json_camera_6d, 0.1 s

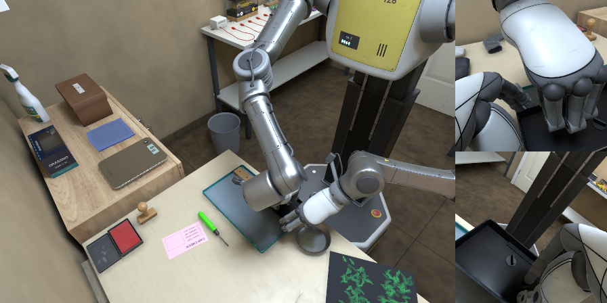R 159 156 840, 8 66 75, 70 -57 43, 4, tips 16 36 135, 17 65 136, 7 47 80, -11 44 71. L 203 183 818, -19 38 91, 77 -52 38, 82, tips 11 -2 134, 26 -100 135, 7 -100 135, -11 -47 60. Base. Camera 777, -8 -71 -70
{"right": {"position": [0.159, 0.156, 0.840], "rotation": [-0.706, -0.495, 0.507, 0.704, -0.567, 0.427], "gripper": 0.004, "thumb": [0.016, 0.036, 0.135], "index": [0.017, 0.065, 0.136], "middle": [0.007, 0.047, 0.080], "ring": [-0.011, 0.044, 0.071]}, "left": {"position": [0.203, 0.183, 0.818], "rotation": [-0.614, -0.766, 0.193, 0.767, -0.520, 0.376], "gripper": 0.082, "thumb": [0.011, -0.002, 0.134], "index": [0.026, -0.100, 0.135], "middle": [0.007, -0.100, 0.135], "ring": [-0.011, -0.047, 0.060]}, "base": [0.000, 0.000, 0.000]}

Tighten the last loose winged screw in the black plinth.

{"right": {"position": [0.157, 0.157, 0.841], "rotation": [-0.390, -0.667, 0.635, 0.918, -0.337, 0.209], "gripper": 0.001, "thumb": [0.017, 0.041, 0.135], "index": [0.018, 0.059, 0.136], "middle": [0.007, 0.047, 0.080], "ring": [-0.011, 0.044, 0.071]}, "left": {"position": [0.203, 0.183, 0.818], "rotation": [-0.615, -0.765, 0.193, 0.766, -0.520, 0.377], "gripper": 0.067, "thumb": [0.012, -0.034, 0.132], "index": [0.025, -0.085, 0.136], "middle": [0.007, -0.085, 0.134], "ring": [-0.011, -0.046, 0.060]}, "base": [0.000, 0.000, 0.000]}
